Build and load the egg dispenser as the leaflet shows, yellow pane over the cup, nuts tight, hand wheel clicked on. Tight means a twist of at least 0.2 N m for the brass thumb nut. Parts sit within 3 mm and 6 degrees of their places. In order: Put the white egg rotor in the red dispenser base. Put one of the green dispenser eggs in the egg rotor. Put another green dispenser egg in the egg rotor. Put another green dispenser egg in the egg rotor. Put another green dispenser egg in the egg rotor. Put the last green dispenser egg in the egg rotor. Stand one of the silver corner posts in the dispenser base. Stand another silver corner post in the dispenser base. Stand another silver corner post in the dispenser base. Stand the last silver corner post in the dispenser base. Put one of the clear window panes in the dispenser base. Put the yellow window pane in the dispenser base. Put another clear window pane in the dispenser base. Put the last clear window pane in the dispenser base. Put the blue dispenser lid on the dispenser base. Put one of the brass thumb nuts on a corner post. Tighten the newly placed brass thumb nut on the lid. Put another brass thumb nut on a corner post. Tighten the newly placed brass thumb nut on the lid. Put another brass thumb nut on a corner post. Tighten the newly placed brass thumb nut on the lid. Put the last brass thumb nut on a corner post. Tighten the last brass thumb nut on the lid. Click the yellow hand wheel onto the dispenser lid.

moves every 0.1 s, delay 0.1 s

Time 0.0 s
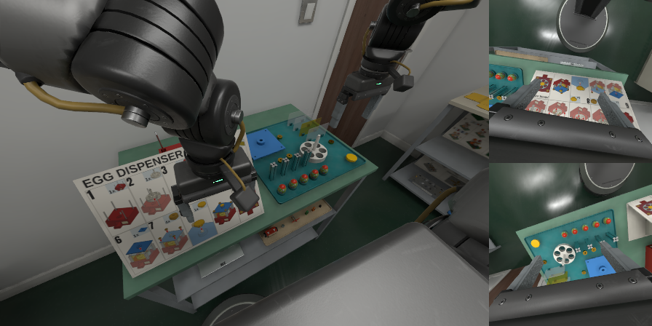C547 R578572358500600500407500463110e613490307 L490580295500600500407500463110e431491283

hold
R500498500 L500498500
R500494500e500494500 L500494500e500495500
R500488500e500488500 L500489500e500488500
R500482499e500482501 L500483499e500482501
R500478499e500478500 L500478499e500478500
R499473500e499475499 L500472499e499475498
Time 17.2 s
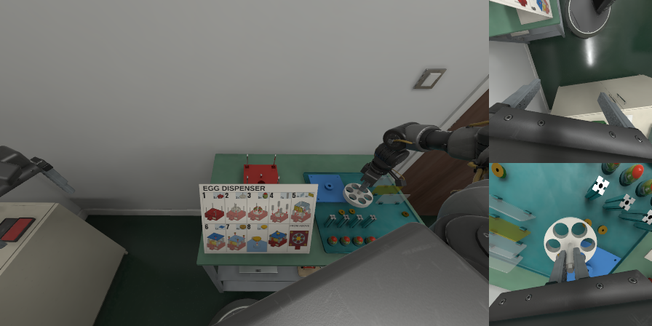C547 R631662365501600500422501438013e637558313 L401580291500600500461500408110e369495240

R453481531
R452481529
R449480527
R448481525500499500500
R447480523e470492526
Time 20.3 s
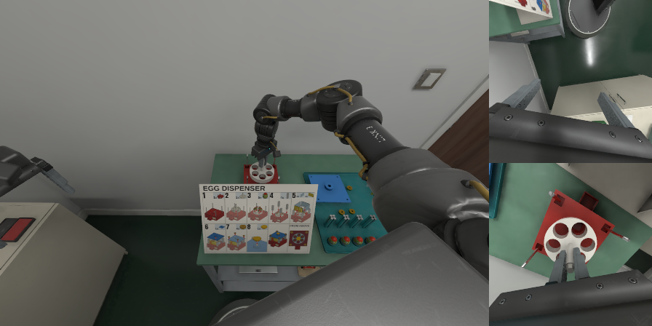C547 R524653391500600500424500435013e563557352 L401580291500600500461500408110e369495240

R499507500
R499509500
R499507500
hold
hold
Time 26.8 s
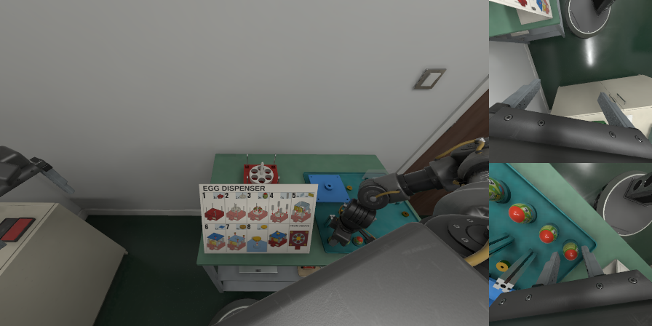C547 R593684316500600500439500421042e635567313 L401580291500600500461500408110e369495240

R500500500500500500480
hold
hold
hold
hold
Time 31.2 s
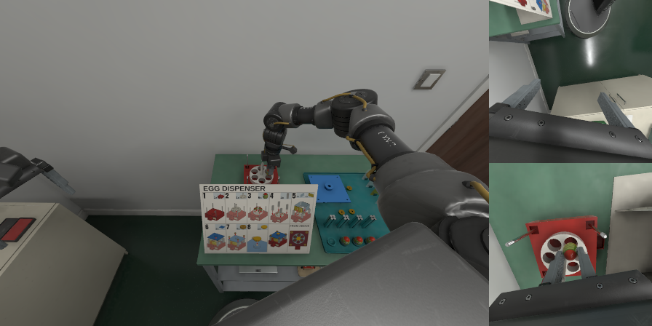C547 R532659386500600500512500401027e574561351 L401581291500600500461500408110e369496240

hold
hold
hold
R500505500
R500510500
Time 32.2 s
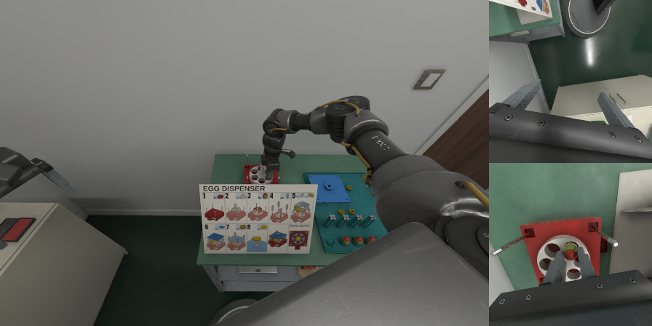C547 R532666386500600500512500401027e571566350 L401580291500600500461500408110e368496240

R500506499500500500510
R500503500500500500507
R500501500
R500500500
hold
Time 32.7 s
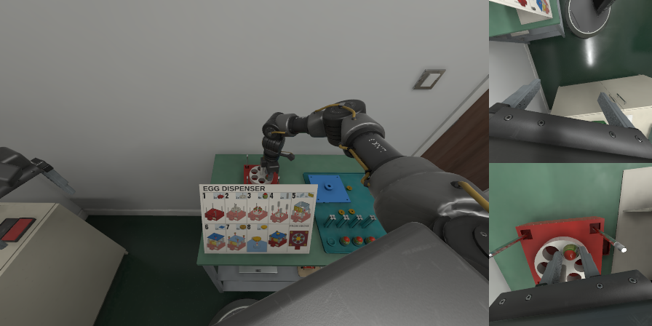C547 R532669386500600500512500401034e570568350 L401580291500600500461500408110e368496240

hold
R500493500
R500485500
R500471500e507479503
R501460499e511472502
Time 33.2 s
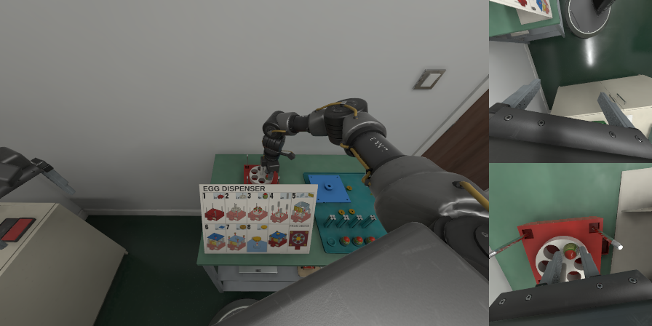C547 R532666386500600500512500401034e571566350 L401581291500600500461500408110e369496240

R504449498e515465501
R510447495499500500508
R525460488
R541478480
R552491475
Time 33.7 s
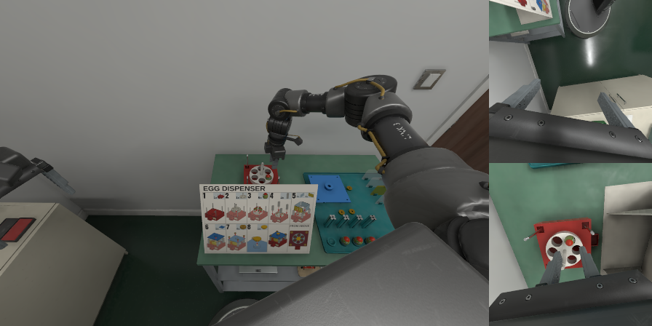C547 R536645384500600500512500401038e581552350 L401581291500600500461500408110e369496240

R554497472
R552499469
R550500466500500500500
R548499464
R547499463
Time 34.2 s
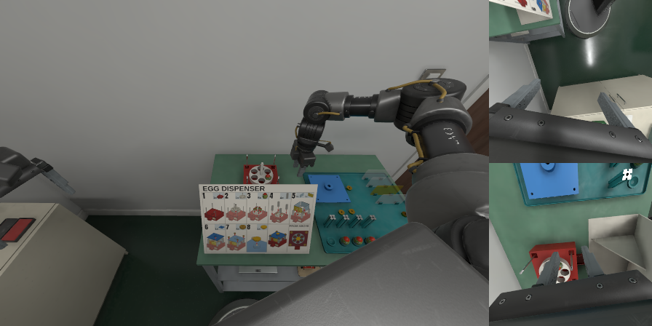C547 R561642370500600500512500401042e607550339 L401580291500600500461500408110e368496240

R545499461e546499464
R544500458e545499462
R541500457
R540501456
R536511457
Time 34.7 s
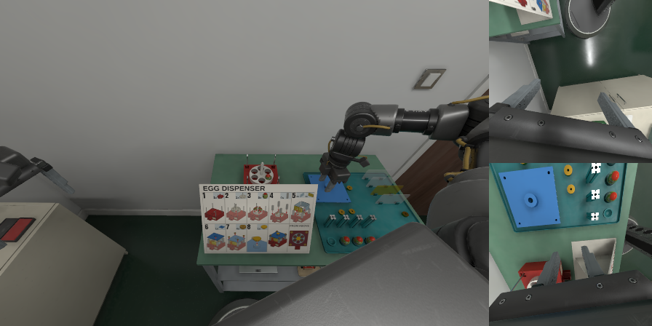C547 R583642350500600501512501401042e630551321 L401580291500600500461500408110e368496240

R532522458
R527533461
R523538463
R521541464
R520542464
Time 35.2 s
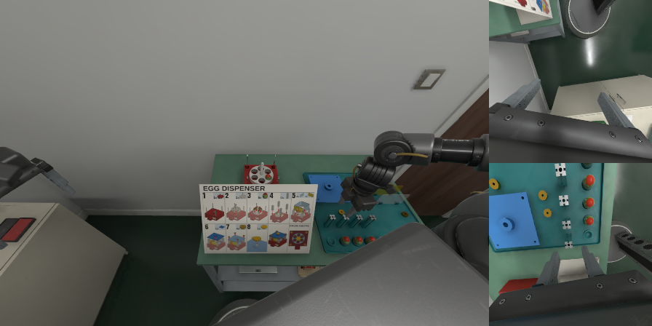C547 R598653330500600500512500401042e643555303 L401580291500600500461500408110e368496240

R518541468
R515538475
R509530484
R504520494
R500511499
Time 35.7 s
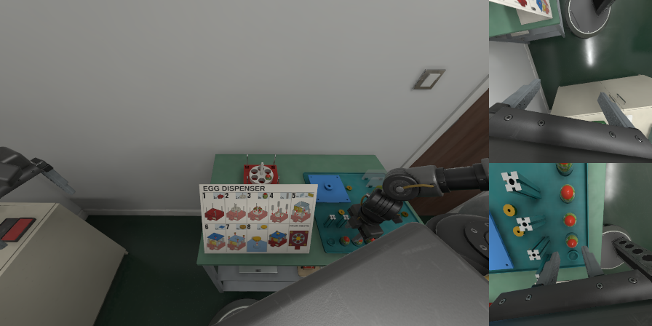C547 R605672316500600500512500401042e645558299 L401580291500600500461500408110e368496240

hold
hold
hold
hold
R500504500
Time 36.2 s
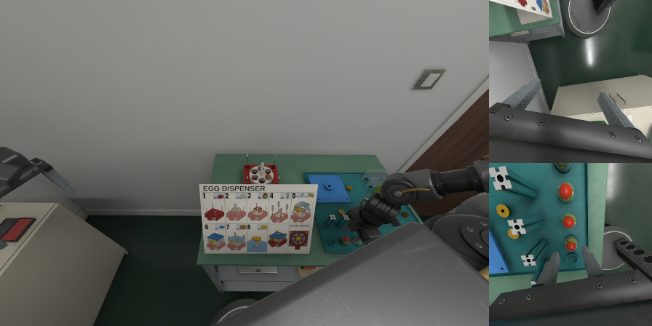C547 R606675316500600500512500401042e644559301 L401580291500600500461500408110e368496240

R500510500
R500517500e496509506
R500520500
R500518499
R500513500
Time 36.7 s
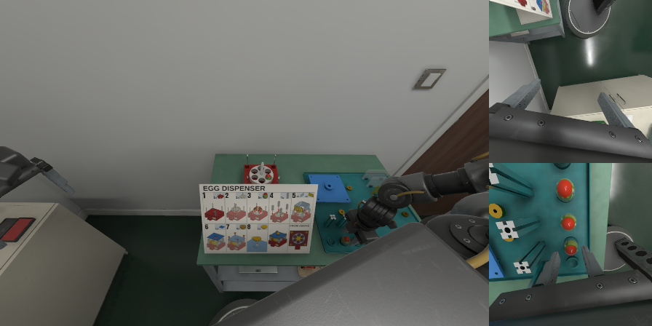C547 R606681316500600500512500401042e642562303 L401580291500600500461500408110e369495240

hold
R500502500
hold
R499500500500500500480
hold
hold
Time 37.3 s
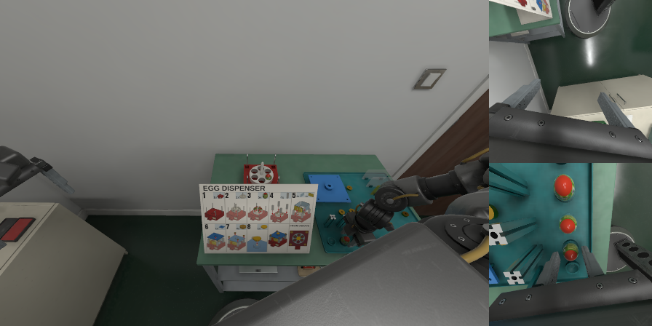C547 R606684316500600500512500401042e641563305 L401580291500600500461500408110e369495240

hold
hold
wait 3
R500493500
R500485500
R498471504
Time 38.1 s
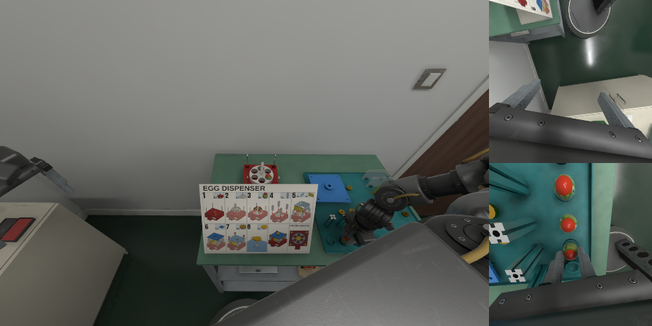C547 R606682316500600500512500401027e641563304 L401580291500600500461500408110e369495240

R495460510500498500500
R490454519500492500500
R487454527500487500500
R484454534499484500500
R482455536499485500500
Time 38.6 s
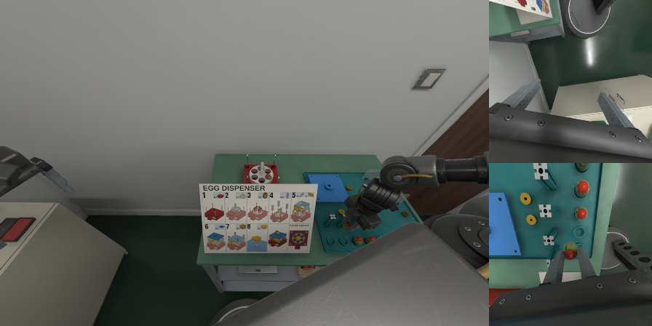C547 R602663324500600501523501403027e645557300 L401580291500600500461500408110e369495240

R480456538500485499500
R477460540500485499500
R473468543500484499500
R469476547500485500500e471497542
R465487548500485500500e466494544
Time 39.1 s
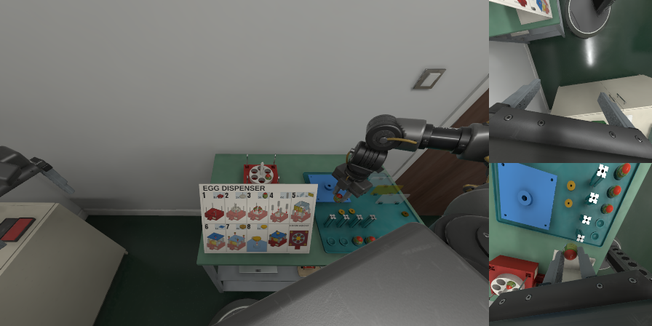C547 R591644344500600500548500412027e639555310 L401580291500600500461500408110e368495240

R462495548500485500500e460493546
R459500547500484500500e456491544
R459501544500485500500e454491541
R457500543501485500500e451491537
R455500541501485500500
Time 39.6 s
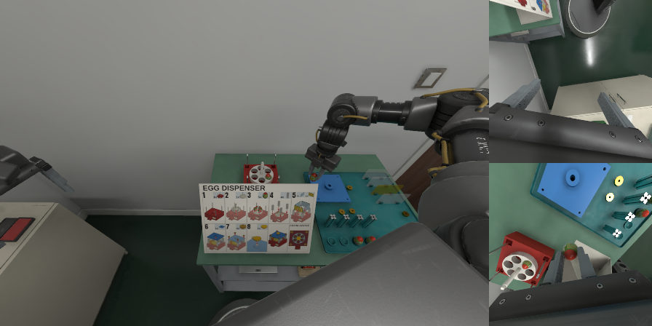C547 R572642366500600499568499427027e619551331 L401580291500600500461500408110e369495240

R453500540501485500500
R453501537500486500500
R450500536501485500500
R449501533501485500500
R450506531501485500500
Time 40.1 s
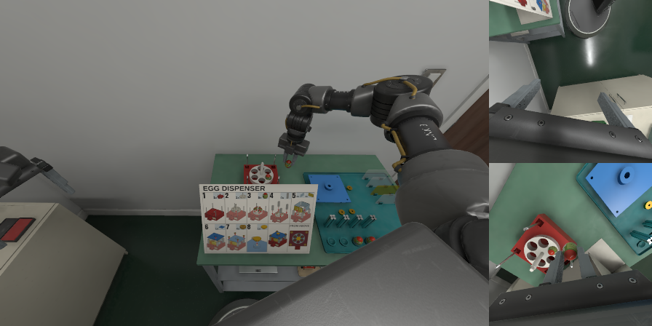C547 R549642385500600499585500447027e593551346 L401580291500600500461500408110e369495240

R454514527500486500500
R467528519501490500500
R482538510
R496536503
R501524501
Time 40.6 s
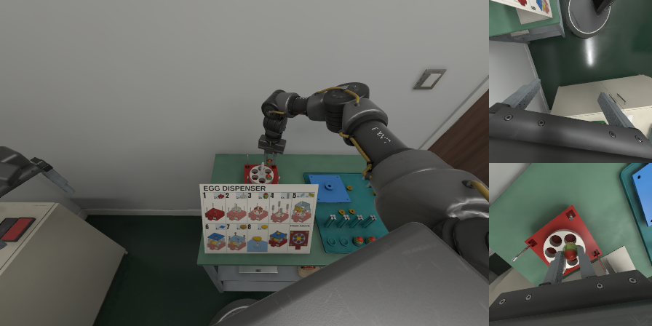C547 R533654395500600500592499462027e568558352 L401580291500600500461500408110e369495240

R503511500
R501504499
hold
hold
hold
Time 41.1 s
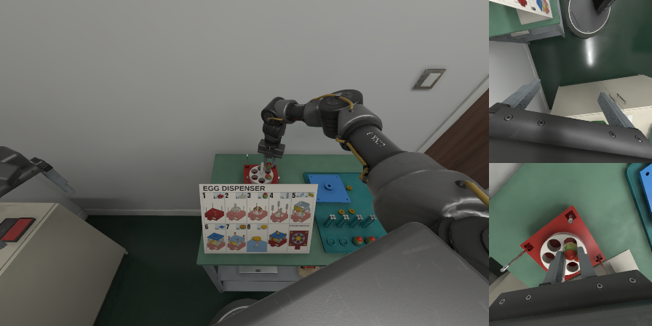C547 R532658396500600500592500461027e566562352 L401580291500600500461500408110e369495240

hold
hold
hold
R499505500
R499510499
